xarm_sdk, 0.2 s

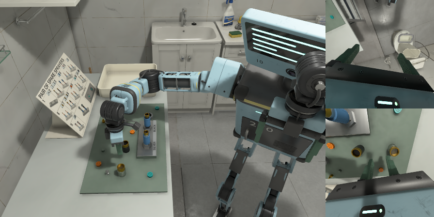R 440 -536 118, 0 1 -100, 74 67 1, 35. L 431 23 450, 0 0 -100, 0 100 0, 110. Base. Camera 931 -19 912, -65 -40 -64, -52 85 0
right.set_servo_cartesian([440.3, -536.4, 117.5, 179.6, -0.6, 132.2])
right.set_gripper_position(271)
left.set_servo_cartesian([431.0, 22.5, 450.5, 180.0, 0.1, 180.0])
left.set_gripper_position(850)
base.move(0.0, 0.0, 0.0)

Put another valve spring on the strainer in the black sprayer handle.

right.set_servo_cartesian([481.7, -548.7, 92.5, 180.0, -0.3, 132.7])
left.set_servo_cartesian([431.1, 22.7, 450.0, 180.0, 0.0, 180.0])
base.move(0.0, 0.1, 0.0)
